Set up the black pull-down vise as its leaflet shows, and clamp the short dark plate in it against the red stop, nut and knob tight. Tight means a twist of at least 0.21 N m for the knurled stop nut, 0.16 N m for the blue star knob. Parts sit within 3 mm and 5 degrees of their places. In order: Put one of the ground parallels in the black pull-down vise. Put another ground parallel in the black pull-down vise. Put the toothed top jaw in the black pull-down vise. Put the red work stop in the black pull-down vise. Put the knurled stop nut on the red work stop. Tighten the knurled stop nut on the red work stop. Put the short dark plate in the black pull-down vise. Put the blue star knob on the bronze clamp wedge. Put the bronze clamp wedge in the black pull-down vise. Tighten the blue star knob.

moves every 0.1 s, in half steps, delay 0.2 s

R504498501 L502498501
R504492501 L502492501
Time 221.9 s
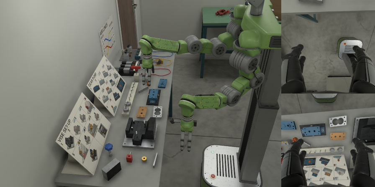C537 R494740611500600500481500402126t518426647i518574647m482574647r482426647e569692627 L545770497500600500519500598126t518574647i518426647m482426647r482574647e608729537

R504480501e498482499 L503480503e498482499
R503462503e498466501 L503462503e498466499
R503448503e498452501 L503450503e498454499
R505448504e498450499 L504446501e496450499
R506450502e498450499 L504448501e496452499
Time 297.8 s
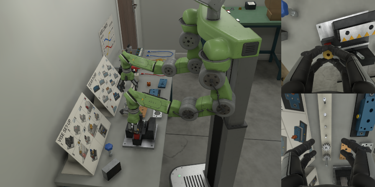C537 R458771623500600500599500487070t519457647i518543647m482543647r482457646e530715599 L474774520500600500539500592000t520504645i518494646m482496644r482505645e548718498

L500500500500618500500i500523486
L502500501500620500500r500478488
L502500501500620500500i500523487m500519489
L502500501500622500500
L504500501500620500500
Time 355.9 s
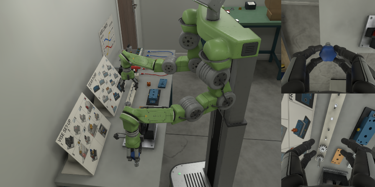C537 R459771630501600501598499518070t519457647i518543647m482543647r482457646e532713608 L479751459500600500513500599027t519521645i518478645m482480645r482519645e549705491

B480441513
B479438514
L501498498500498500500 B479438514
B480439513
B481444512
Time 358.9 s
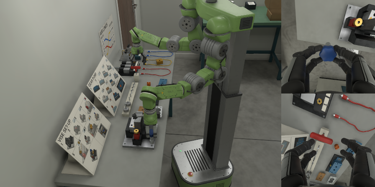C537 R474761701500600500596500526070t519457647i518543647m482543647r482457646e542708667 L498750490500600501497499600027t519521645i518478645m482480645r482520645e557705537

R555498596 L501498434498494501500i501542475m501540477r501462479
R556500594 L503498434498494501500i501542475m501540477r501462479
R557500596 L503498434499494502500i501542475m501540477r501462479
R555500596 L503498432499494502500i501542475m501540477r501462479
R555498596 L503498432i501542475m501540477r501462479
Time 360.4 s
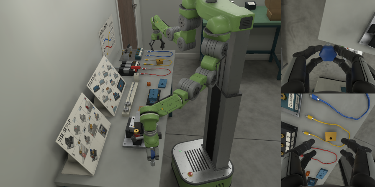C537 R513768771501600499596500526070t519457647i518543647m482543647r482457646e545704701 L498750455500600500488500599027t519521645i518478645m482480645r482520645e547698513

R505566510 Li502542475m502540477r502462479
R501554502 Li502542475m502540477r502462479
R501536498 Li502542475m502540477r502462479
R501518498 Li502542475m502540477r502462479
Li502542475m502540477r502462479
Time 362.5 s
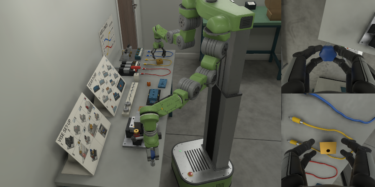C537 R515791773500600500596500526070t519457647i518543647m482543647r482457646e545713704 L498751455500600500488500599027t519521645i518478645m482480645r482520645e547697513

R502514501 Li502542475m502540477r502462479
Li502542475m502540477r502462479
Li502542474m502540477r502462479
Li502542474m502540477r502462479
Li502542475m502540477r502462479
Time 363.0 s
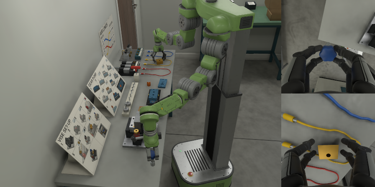C537 R515796772500600500596500526070t519457647i518543647m482543647r482457646e545714704 L498751455500600500488500599027t519521645i518478645m482480645r482520645e547697513

Li502542475m502540477r502462479
Li502542475m502540477r502462479
Li502542474m502540477r502462479
Li502542474m502540477r502462479
Li502542474m502540477r502462479
Li502542474m502540477r502462479
Li502542474m502540477r502462479
Li502542474m502540477r502462479
R502500501 Li502542474m502540477r502462479
Li502542474m502540477r502462479
R502500501 Li502542474m502540477r502462479
Li502542474m502540477r502462479
Li502542474m502540477r502462479
Li502542474m502540477r502462479
Rt500506500i500495500m500495500r500506500 Li502542474m502540477r502462479
Rt500511500i500489500m500489500r500511500 Li502542474m502540477r502462479
Rt500512500i500488500m500488500r500512500 Li502542474m502540477r502462479
Rt500512500i500488500m500488500r500512500 Li502542474m502540477r502462479
Rt500512500i500487500m500500499r500499500 Li502542474m502540477r502462479
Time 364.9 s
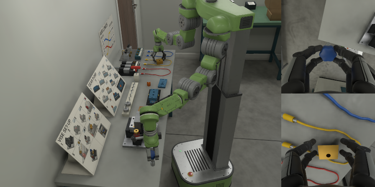C537 R515796772500600500596500526055t518465647i518536647m482536647r482464647e545714704 L498751455500600500488500599026t519521645i518478645m482480645r482520645e547697513

Rt500503499i500495499m500493498r500506499 Li502542474m502540477r502462479
R502500501t500509496i500484494m500477494r500522494 Li502542474m502540477r503462479
Rt500519490i500470485m500461485r500539485 Li502542474m502540477r503462479
Rt500527487i500463479m500451477r500548477 Li502542474m502540477r503462479
Rt500518491i500476486 Li502542474m503540477r503462479
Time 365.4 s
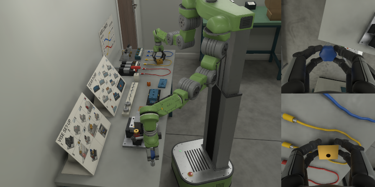C537 R515796772500600500596500526029t518477646i518522645m482534647r482467647e545714704 L498751455500600500488500599026t519521645i518478645m482480645r482520645e547697513

Rt500507497i500491496m500455480r500544480 Li502542474m503540477r503462479
Rt500501500i500500501m500464487r500536487 Lt498471485i502542474m503540477r503462479
Rt500494502i500508504m500473492r500527492 Li502542474m503540477r503462479
Rt500487505i500516507m500483497r500516497 Li502542474m503540477r503462479
Rt500482505i500524508m500494499r500506499 Li502542474m503540477r503462479
Rt500498500i500504501m500477494r500522494 Li502542474m503540477r503462479
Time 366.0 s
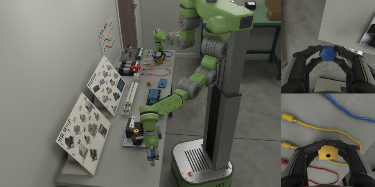C537 R515796773500600500596500526008t518485642i518509640m482533646r482467646e545714704 L498751455500600500488500599027t518521645i518478645m482480645r482520645e547697513

Rt500517492i500478489m500460484r500540484 Li502542474m503540477r503462479
Rt500526488i500465481m500451477r500548477 Li502542474m503540477r503462479
Rt500517492i500475486 Li502542474m503540477r503462479
Rt500506498i500491496m500455480r500544481 Li502542474m503540477r503462479
Rt500500501i500500501m500464487r500536487 Li502542474m503540477r503462479
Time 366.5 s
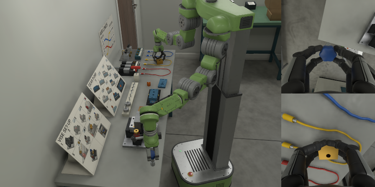C537 R515797773500600500596500526000t518491639i518502636m482533646r482468646e545714704 L498751455500600500488500599027t518521645i518478645m482480645r482520645e547697513

Rt500493503i500509504m500473492r500527492 Li502542474m503540477r503462479
Rt500487504i500517506m500483496r500516496 Li502542474m503540477r503462479
Rt500490503i500513505m500482496r500518496 Li502542474m502540477r503462479
Rt500507497i500491496m500464487r500536488 Li502542474m502540477r503462479
Rt500522490i500472484m500451477r500548478 Li502542474m502540477r503462479
Li502542474m502540477r503462479
Rt500509495i500487493m500452477 Li502542474m502540477r503462479
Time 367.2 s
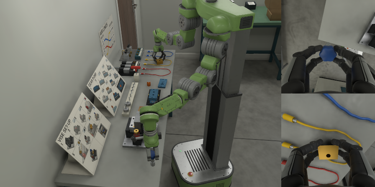C537 R515796773500600500596500526006t518486641i518508640m482533646r482467646e545714704 L498751455500600500488500599027t518521645i518478645m482480645r482520645e547697513

Rt500503499i500496499m500459484r500540484 Li502542474m502540477r503462479
Rt500496502i500504503m500468490r500531490 Li502542474m502540477r503462479
Rt500490504i500513506m500478495r500521495 Li502542474m502540477r502462479
Rt500484505i500521507m500488498r500511498 Li502542474m502540477r502462479
Rt500498500i500503501m500472492r500527492 Li502542474m502540477r502462479
Rt500516492i500479488m500456481r500543481 Li502542474m502540477r502462479
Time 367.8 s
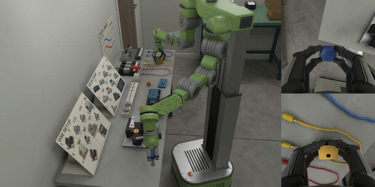C537 R515796773500600500596500526016t518481643i518513642m482533647r482467646e545714704 L498751455500600500488500599027t518521645i518478645m482480645r482520645e547697513

Rt500523489i500470482m500451476r500548477 Li502542474m502540477r502462479
Rt500515493i500480488m500452477 Li502542474m502540477r502462479
Rt500506498i500492497m500455480r500544481 Li502542474m502540477r502462479
Rt500499501i500501502m500464487r500536487 Li502542474m502540477r502462479
Rt500493503i500509505m500473492r500527493 Li502542474m502540477r502462479
Rt500487504i500517506m500483496r500516496 Li502542474m502540477r502462479
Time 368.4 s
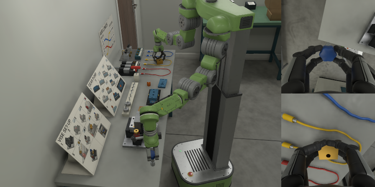C537 R515796773500600500596500526000t518491639i518502637m482533646r482467646e545714704 L498751455500600500488500599027t518521645i518478645m482480645r482520645e547697513

Rt500490503i500513505m500482496r500518496 Li502542474m502540477r502462479
Rt500507497i500490495m500464487r500536487 Li502542474m502540477r502462479
Rt500522489i500472483m500451476r500548477 Li502542474m502540477r502462479
Rt500519491i500474485m500452477 Li502542474m502540477r502462479
Rt500509496i500488493m500452477 Li502542474m502540477r502462479
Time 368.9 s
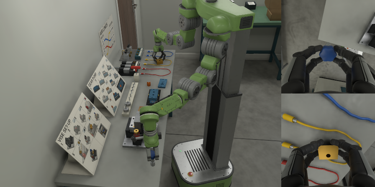C537 R515796773500600500596500526006t518486641i518508640m482533646r482467646e545714704 L498751455500600500488500599027t518521645i518478645m482480645r482520645e547697513

Rt500502499i500496499m500459483r500540484 Li502542474m502540477r502462479
Rt500496502i500505503m500468489r500531490 Li502542474m502540477r502462479
Rt500490504i500513506m500478495r500521495 Li502542474m502540477r502462480
Rt500485505i500521508m500488498r500511498 Li502542474m502540477r502462480
Rt500498501i500503501m500472492r500527492 Li502542474m502540477r502462479
R502492501t500516492i500479488m500456481r500544481 Li502542474m502540477r502462479
R502478501t500523489i500470482m500451476r500548477 Li502542474m502540477r502462479
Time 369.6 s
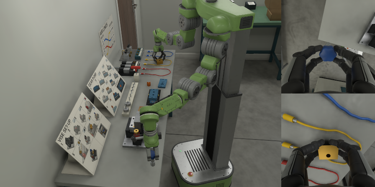C537 R515796773500600500596500526022t518479644i518517643m482533647r482467646e545714704 L498751455500600500488500599027t518521645i518478645m482480645r482520645e547697513

R502452501t500515492i500480488 Li502542474m502540477r502462479
R502422501t500506498i500492497m500455480r500544480 Li502542474m502540477r502462479
R504398499t500499501i500501502m500463486r500536487 Li502542474m502540477r502462479
R502384499t500493503i500509505m500473492r500527492 Li502542474m502540477r502462479
R502380499t500487505i500517507m500483496r500516497 Li502542474m502540477r502462479
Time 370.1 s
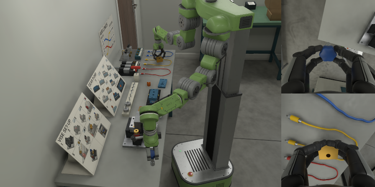C537 R515789773500600500596500526000t518491639i518502636m482533647r482467646e545712703 L498750455500600500488500599027t518521645i518478645m482480645r482520645e547697513

R502378501t500490504i500514505m500482496r500518496 L502498499i502542474m502540477r502462479
R495384488498504499500t500507497i500491495m500464487r500536487 Li502542474m502540477r502462479
R482394470498508499500t500522489i500472483m500451476r500549476e491464487 Li502542474m502540477r502462479
R467424444496514499500i500474485m500452476 Li502542474m502540477r502462479
R451456421498520499500t500509495i500487493 Li502542474m502540477r502462479
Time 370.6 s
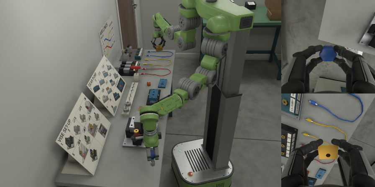C537 R515759772499600501597501525016t518482643i518514642m482533647r482467647e546701701 L498750455500600500488500599027t518521645i518478645m482480645r482520645e547697513

R441482405498524499500t500502499i500496499m500459483r500541483 Li502542474m502540477r502462479
R438492400498526499500t500496502i500505503m500468489r500532489 Li502542474m502540477r502462479
R438494400496526501500t500490504i500513506m500478494r500522494 Li502542474m502540477r502462479
R439496403496526501500t500485505i500521508m500489498r500511498 Li502542474m502540477r502462479
R439496403498526499500t500498501i500503502m500473492r500527492 Li502542474m502540477r502462479
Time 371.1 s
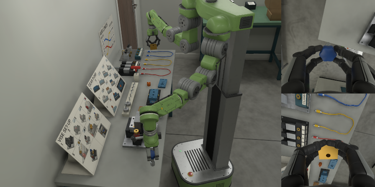C537 R502749753500600501600500508000t518490640i518503637m482533647r482467647e544702689 L498750455500600500488500599027t518521645i518478645m482480645r482520645e547697513

R437498402498526499500t500516492i500479488m500456480r500544480 Li502542474m502540477r502462479
R437496402498526501500t500523489i500470482m500451476r500549476 Li502542474m502540477r502462479
R437496402498526501500t500515493i500479488r500548477 Li502542474m502540477r502462479
R439496403498524499500t500506498i500492497m500455480r500545480 Lt499470485i502542474m502540477r502462479
R439496403498524501500t500499500i500500501m500464486r500536486 Li502542474m502540477r502462479
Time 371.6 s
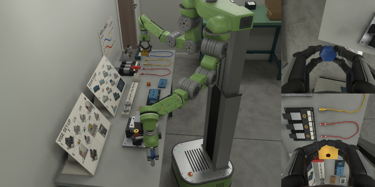C537 R484749725500600501599501483000t518492639i518502636m482532647r482467646e541706675 L498750455500600500488500599027t518521645i518478645m482480645r482520645e548697513

R439494405498526501500t500493503i500509505m500473492r500527492 Li502542474m502540477r502462479
R439494405498526501500t500487505i500517507m500483496r500517496 Li502542474m502540477r502462479
R441496405498524501500t500490504i500514506m500482496r500518496 Li502542474m502540477r502462479
R441496403498524501500t500507497i500491495m500464487r500536487 Li502542474m502540477r502462479
R444494402498526501500t500522489i500471483m500451476r500549477e466496475 Li502542474m502540477r502462479
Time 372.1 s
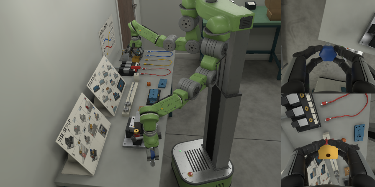C537 R468749700500600501592500461016t518482643i518513642m482533647r482467647e535709669 L498751455500600500488500599027t519521645i518478645m482480645r482520645e548697513

R449494399498526501500i500473484e466492473 Li502542474m502540477r502462479
R456494395498526501500t500509496i500487493e472490469 Li502542474m502540477r502462479
R467496392498526501500t500503499i500496499m500459483r500541483 Li502542474m502540477r502462479
R479492389498528501500t500496502i500505503m500468489r500532489 Li502542474m502540477r502462479
R489494388499528502500t500490504i500513506m500478494r500522494e489502461 Li502542474m502540477r502462479
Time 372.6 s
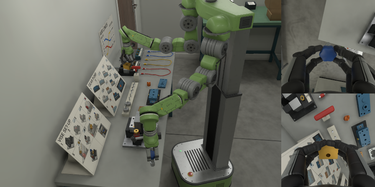C537 R454749673500600501581500441000t518491639i518502637m482532647r482467647e527708661 L498751455500600500488500599027t519521645i518478645m482480645r482520645e548697513

R500494387499528502500t500484505i500521507m500488497r500511497e497500462 Li502542474m502540477r502462479
R511496386498526501500t500498500i500503500m500472491r500527491e503500461 Li502542474m502540477r502462479
R522496390498526501500t500517492i500479488m500456481r500544481e509502463 Li502542474m502540477r502462479
R532494393498526501500t500523489i500470483m500452476r500549477e515500465 Li502542474m502540477r502462479
R540494395498526501500t500515493i500480489r500548477e520498466 Li502542474m502540477r502462479e496500499
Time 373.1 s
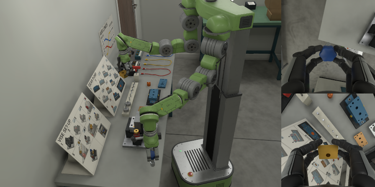C537 R453749643500600501564500423017t518482643i518514642m482533647r482467647e527708651 L498751455500600500488500599027t519521645i518478645m482480645r482520645e548697513

R544494394498526501500t500506498i500492497m500455480r500545480e517502465 Li502542474m502540477r502462479
R544496394498526501500t500499500i500501501m500464486r500536486e516498467 Li502542474m502540477r502462479
R543496396498524499500t500493503i500509505m500473492r500527492e508500465 Li502542474m502540477r502462479
R543494396498524499500t500487504i500517507m500483496r500517496e504500464 Li502542474m502540477r502462479
R543496396498524499500t500490504i500514506m500482496r500518496e503500461 Li502542474m502540477r502462479
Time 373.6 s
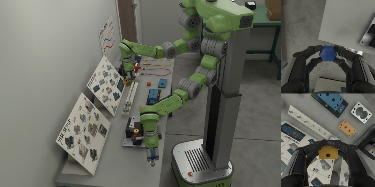C537 R462749618499600501546501411000t518491640i518502637m482533647r482467646e532709643 L498751455500600500488500599027t519521645i518478645m482480645r482520645e548697513

R545496397498524499500t500507497i500491495m500464486r500536487e504494459 Li502542474m502540477r502462479
R545494397498526501500t500522490i500471483m500451476r500549477e502496457 Li502542474m502540477r502462479
R545494397498526501500i500473484r500548477 Li502542474m502540477r502462479
R543494396498524501500t500509496i500487493 Li502542474m502540477r502462479
R541492395496524501500t500503499i500496499m500459483r500540483 Li502542474m502540477r502462479
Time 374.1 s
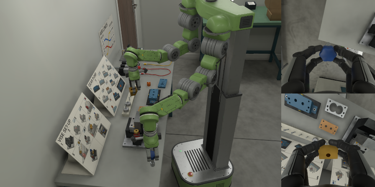C537 R473749590500600501525501403000t518491639i518503637m482533647r482467647e534708633 L498751454500600500488500599027t519521645i518478645m482480645r482520645e548697513

R543494396496526501500t500496501i500505503m500468489r500532489 Li502542474m502540477r502462479
R543494396498526501500t500490503i500513505m500478494r500522494 Li502542474m502540477r502462479
R543494396498524501500t500484505i500521508m500488498r500511498 Li502542474m502540477r502462479
R542500400498524501500t500498501i500503501m500472492r500527492 Li502542474m502540477r502462479
R539514409498522501500t500516492i500479488m500456480r500544480 Li502542474m502540477r502462479
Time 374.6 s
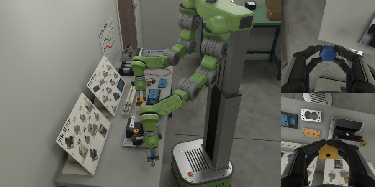C537 R485749559500600501500501400009t518484642i518510641m482533647r482467647e533708615 L498751454500600500488500599027t519521645i518478645m482480645r482520645e548697513

R529532431498516501500t500523489i500470482m500451476r500548476 Li502542474m502540477r502462479
R518550461496510501500t500515493i500480488 Li502542474m502540477r502462479
R506554487t500506498i500492497m500455479r500545480 Li502542474m502540477r502462479
R501544502t500499501i500501502m500463486r500536487 Li502542474m502540477r502462479
R498524506t500493503i500509505m500473492r500527492 Li502542474m502540477r502462479
